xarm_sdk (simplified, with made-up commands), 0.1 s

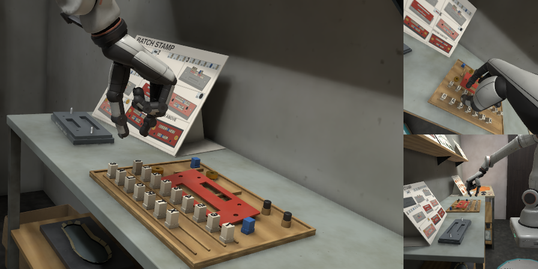R 473 -212 133, 0 0 -100, 100 0 0, 9, tips 29 43 177, 30 90 178, 7 58 91, -13 48 88, -26 40 99. Base. Camera 54 -1006 388, 57 78 -27, 82 -56 12
arm.set_servo_cartesian([472.7, -211.5, 132.6, -179.8, 0.2, 90.0])
arm.set_gripper_position(55)
arm.move_thumb(29.2, 43.5, 176.8)
arm.move_index(30.3, 89.6, 178.0)
arm.move_middle(7.3, 57.5, 90.8)
arm.move_ring(-13.1, 47.5, 88.2)
arm.move_little(-25.8, 39.9, 98.7)
base.move(0.0, 0.0, 0.0)

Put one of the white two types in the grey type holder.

arm.set_servo_cartesian([472.1, -211.8, 132.9, -180.0, 0.0, 90.0])
arm.set_gripper_position(53)
arm.move_thumb(28.6, 42.7, 177.5)
arm.move_index(30.3, 89.4, 177.9)
arm.move_middle(7.4, 57.6, 90.8)
arm.move_ring(-14.1, 50.5, 85.2)
arm.move_little(-23.8, 41.9, 94.7)
base.move(12.8, 23.1, 0.8)
